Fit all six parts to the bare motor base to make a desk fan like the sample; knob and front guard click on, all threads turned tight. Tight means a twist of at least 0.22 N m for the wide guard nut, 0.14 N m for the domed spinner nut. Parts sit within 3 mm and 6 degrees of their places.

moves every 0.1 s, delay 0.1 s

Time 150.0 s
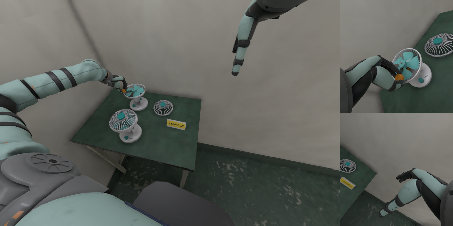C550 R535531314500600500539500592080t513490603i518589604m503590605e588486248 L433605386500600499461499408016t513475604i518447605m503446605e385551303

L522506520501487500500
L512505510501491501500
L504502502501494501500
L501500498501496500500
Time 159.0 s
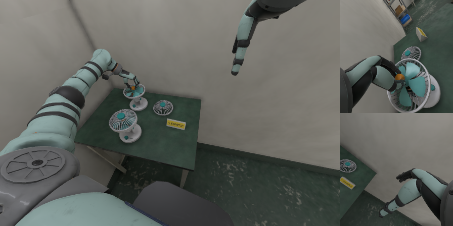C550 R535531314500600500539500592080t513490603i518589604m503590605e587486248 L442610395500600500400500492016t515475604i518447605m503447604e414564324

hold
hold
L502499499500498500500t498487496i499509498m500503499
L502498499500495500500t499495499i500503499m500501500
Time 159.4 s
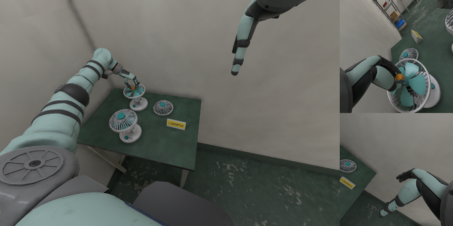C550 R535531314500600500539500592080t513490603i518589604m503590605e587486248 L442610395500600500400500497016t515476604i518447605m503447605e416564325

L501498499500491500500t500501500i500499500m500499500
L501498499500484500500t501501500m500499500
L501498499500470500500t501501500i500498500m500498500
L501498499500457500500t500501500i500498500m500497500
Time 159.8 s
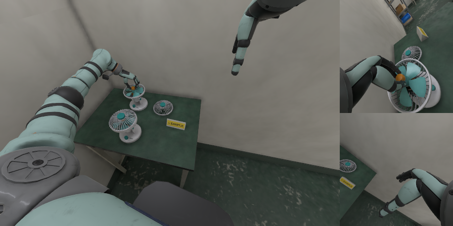C550 R535531314500600500539500592080t513490603i518589604m503590605e587486248 L442609395500600500402500482020t515478605i518446605m503446605e410565322

L501498498500452500500t500502500i500496500m500496500
L501498498501451500500
L502498498501451499500
L502498499501451499500m500498500
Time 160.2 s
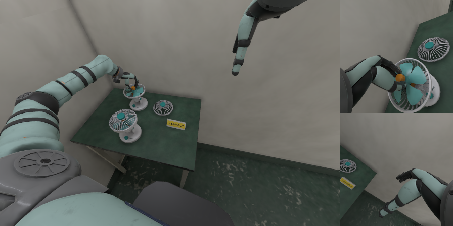C550 R535531314500600500539500592080t513490603i518589604m503590605e588486248 L442610395499600499437498423025t515480605i518442605m503443605e396561313

L501498499500451500500t499501500i500499500
L500498500500451500500i500499500m500498500
L500498500501451501500t498501500i500499500
L500498499501450501500
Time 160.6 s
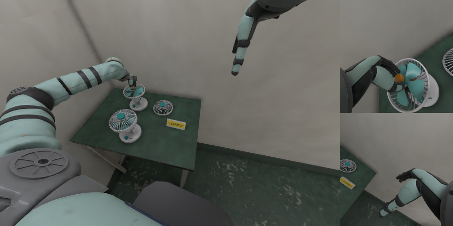C550 R535531314500600500539500592080t513490603i518589604m503590605e587486248 L442610395501600499506499400028t514481605i518441605m503441605e397558314

L500497499500450501500t499500500
L500497499500451501500
L500498499499451502500
L501498498499454502500
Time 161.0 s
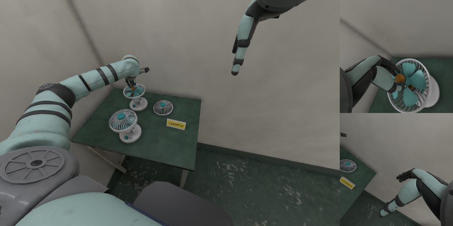C550 R535531314500600500539500592080t513490603i518589604m503590605e587486248 L442609396502600500573499432029t513482605i518440605m503440605e409561322

L501498498500472502500
L501498498500491501500
hold
hold
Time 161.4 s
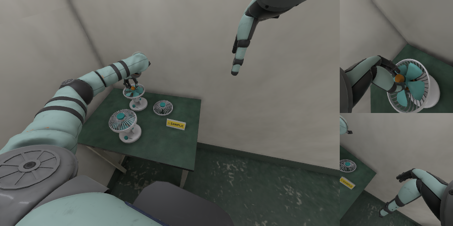C550 R535531314500600500539500592080t513490603i518589604m503590605e587486248 L441610396500600500595500470029t513481605i518440605m503440605e420562327

Lt500497500i500502500m500502500
Lt500495500i500504500m500504500
Lt500495500i500504500
Lt500495500i500504500m500504500
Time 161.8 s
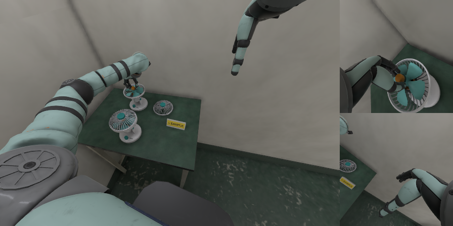C550 R535531314500600500539500592080t513490603i518589604m503590605e587486248 L442610396500600500595500470025t513479605i518442605m503442605e420562327

Lt500496500i500504500m500504500
Lt500501500i500505500m500504500
Lt500496499i500502500m501500500
Lt501488496i499506498m500502499
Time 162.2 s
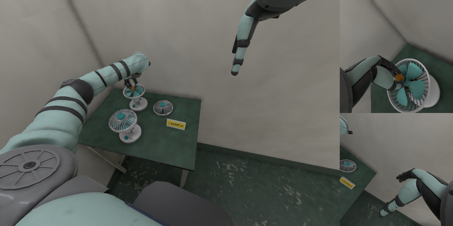C550 R535531314500600500539500592080t513490603i518589604m503590605e587486248 L442609396500600500595500470019t513477605i518446606m503445605e420562327

Lt502480493i499509496m500504498
Lt501486496i499507498m500503499
L500497498500502500500
L500498498500511500500
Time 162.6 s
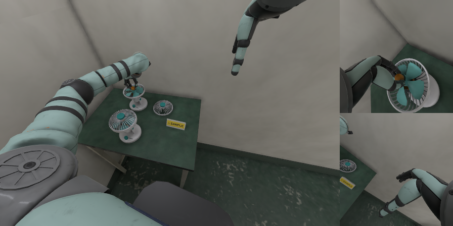C550 R535531314500600500539500592080t513490603i518589604m503590605e587486248 L442610396500600500595500469017t513475604i518446605m503445605e420562327

L500499498500523500500i500507498
L500499498500536500500i500508497m500504498
L500500498500547499500t500486496i500510497e464496481
L500499498499551499500t500484494i499510496m501505498
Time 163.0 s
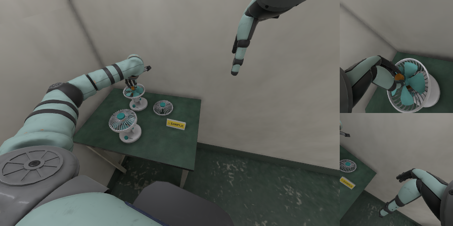C550 R535531314500600500539500592080t513490603i518589604m503590605e587486248 L442610396500600500574500432016t514475604i518446605m503445605e412562324

L500499498500552500500t500483494i499511496
L501499498500552499500
L501499498500552499500i499510497
L500499498500552499500
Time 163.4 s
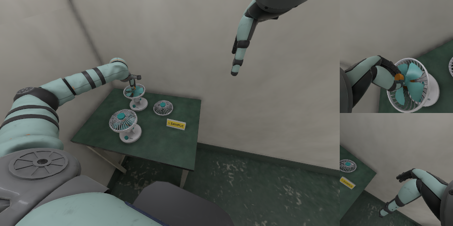C550 R535531314500600500539500592080t513490603i518589604m503590605e587486248 L442610395499600498503498400016t513474604i518446605m504445605e398559315

L500499498500552499500
L500499499500552499500
L500499499500552498500
L500499499499552498500
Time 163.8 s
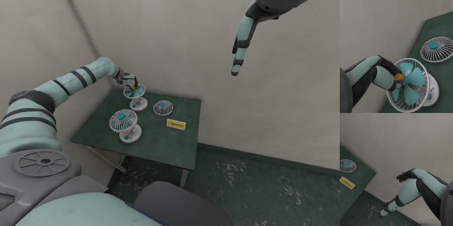C550 R535531314500600500539500592080t513490603i518589604m503590605e588486248 L442610395498600499431498428016t513474604i517446605m504445605e395560313

L501499499499550499500
L501499499500541499500
L502498499500530500500
L502498498500517500500
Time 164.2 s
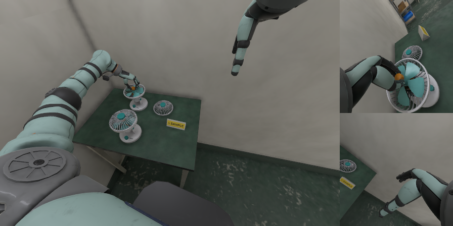C550 R535531314500600500539500592080t513490603i518589604m503590605e587486248 L441610395500600499401500487016t514474604i518446605m504445604e410565322

hold
hold
L502498498500498501500t500487496i500508497m500504499
L503498499500496501500t500496499i500503499m500501500
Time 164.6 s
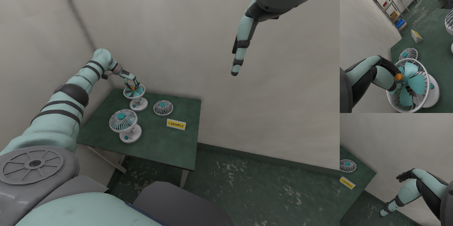C550 R535531314500600500539500592080t513490603i518589604m503590605e588486248 L442610395500600499400500497016t514475604i518446605m504445604e416564325

L502497499500491500500t500501500i500499500m500499500
L502497499500484500500t500501500i500498500m500498500
L501497499500470500500t500501500i500497500m500497500
L501497499501457500500t500500499i500497500m500497500
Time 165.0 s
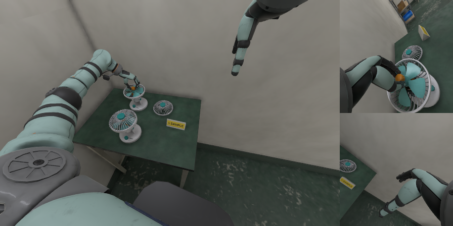C550 R535531314500600500539500592080t513490603i518589604m503590605e587486248 L442610395499600499403498476021t513479605i518445605m504444605e410565322

L501497498501452500500t500501499i500497500m500497500
L501498498501451499500
L502498499501451499500m500499500
L502498499501451500500t500501500i500499500
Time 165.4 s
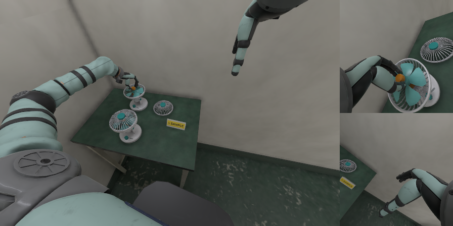C550 R535531314500600500539500592080t513490603i518589604m503590605e588486248 L442610395499600499444498417025t513479604i518442605m504441605e396560313

L501498499501451500500t500502500m500499500
L500498500501451500500t500502501i500499501
L499498500500451501500
L499498500500451501500t499501501
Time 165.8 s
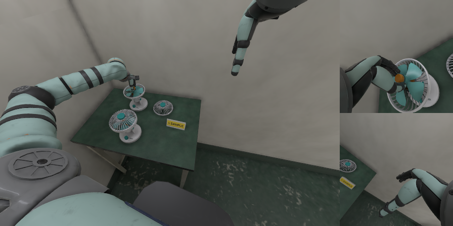C550 R535531314500600500539500592080t513490603i518589604m503590605e587486248 L442610395501600499516499401028t513481604i518441605m504440605e397557314

L500497499500450501500e533505523
L501497499500450502500m500500501
L500498499500451502500i500499500
L500498498499455502500
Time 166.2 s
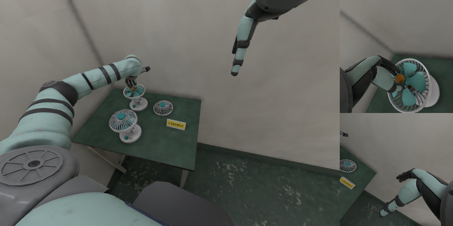C550 R535531314500600500539500592080t513490603i518589604m503590605e587486248 L442610396501600500580499440029t512482605i518440606m504440605e409560323

L501497498499472502500
hold
hold
hold
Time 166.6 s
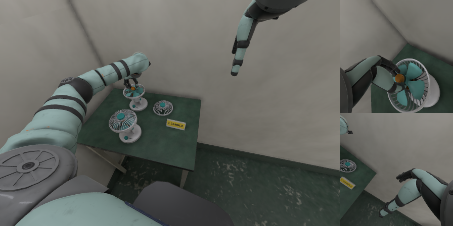C550 R535531314500600500539500592080t513490603i518589604m503590605e587486248 L442610396500600500595500470029t512482605i518440606m504440606e420560327

Lt500496500i500505500m500504500
Lt500494500i500507500m500506500
Lt500494500
Lt500494500i500507500m500506500
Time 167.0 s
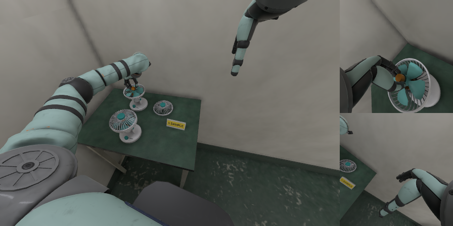C550 R535531314500600500539500592080t513490603i518589604m503590605e587486248 L442610396500600499595500470021t513478605i518444606m504444606e420560328

Lt500499499i500503499m500501499
Lt501492498i499507498m500503499
Lt502485495i499511496m500505497
Lt502480493i499514495m500507497
L501498498500501500500
L500498498500511500500
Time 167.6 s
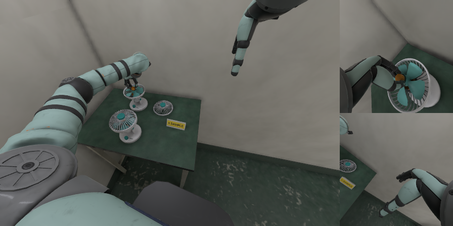C550 R535531314500600500539500592080t513490603i518589604m503590605e587486248 L442610396500600499595500469017t513476604i518447606m503446605e420560327

L500499498500523500500t501488497i499510497m500505498
L500499498500536499500t500487496
L500499498500547499500t500485495i499512496m501506498
L501499498500551500500t500483494i499513495
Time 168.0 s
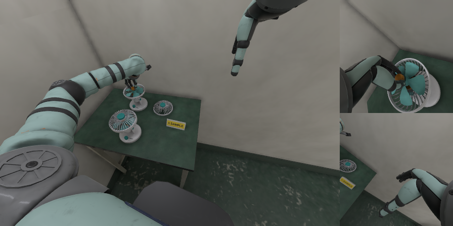C550 R535531314500600500539500592080t513490603i518589604m503590605e587486248 L442610396500600499580500440016t514476604i518447606m503447605e412560324

L501499498500552499500t500482494i499514495e468491479
L501499498500552499500
L500499497500552499500
L500499497500552499500
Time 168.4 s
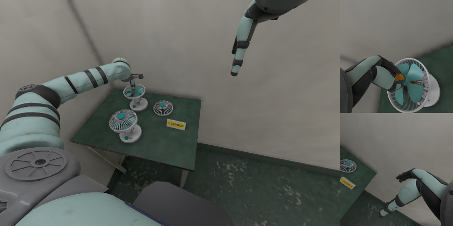C550 R535531314500600500539500592080t513490603i518589604m503590605e587486248 L442610396499600499513499401016t513475604i517447605m504447605e398557315

L500499498500552499500
L499499499500552499500
L499499499500552499500
L500499499500552499500
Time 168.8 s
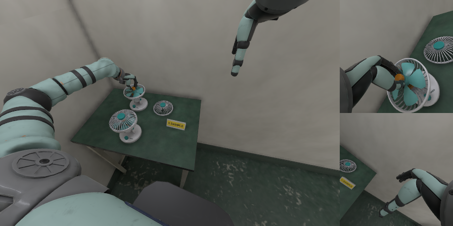C550 R535531314500600500539500592080t513490603i518589604m503590605e587486248 L442610395498600499438498421016t513475604i517447605m504446605e395559313

L500499499500550499500
L500499499499541499500
L501499499499530500500
L501499499500517500500
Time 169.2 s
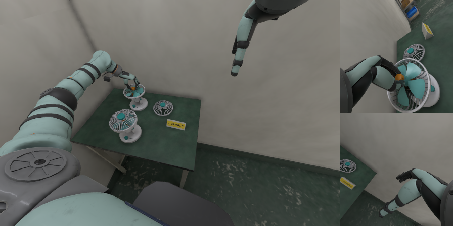C550 R535531314500600500539500592080t513490603i518589604m503590605e587486248 L442610395500600500402500482016t514475604i517447605m504447605e409564322

hold
hold
hold
L501498498500498501500t499486496i500510497m500504499
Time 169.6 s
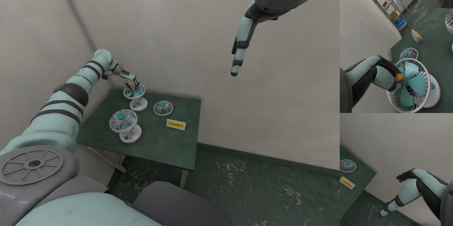C550 R535531314500600500539500592080t513490603i518589604m503590605e587486249 L442610395500600500400500497016t514476604i517447605m504447605e416563325

L501498499500495500500t499495499i500503499m500501500
L501498499499491500500t500501500i500499500m500499500
L502497499500484500500t500501500i499499500
L501498499500470500500t500501500i499498500m500498500
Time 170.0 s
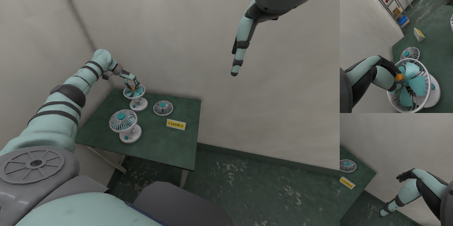C550 R535531314500600500539500592080t513490603i518589604m503590605e587486248 L442610395499600500401499489018t514477605i518446605m503447605e413564324

L500498499500457500500t500501500i500498500m500497500
L501497498501452500500t500503500i500494500m500495500
L502497498501451500500t500504500m500495500
L501498498501451499500t499502500
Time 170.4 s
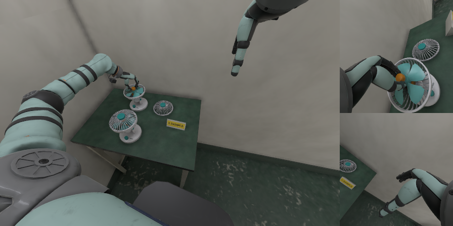C550 R535531314500600500539500592080t513490603i518589604m503590605e588486248 L442610395498600499423498436023t514480605i517443606m503443605e398561314

L501498499501452499500i500499500
L501498499501451500500
L501498500501451500500
L500498500501451500500
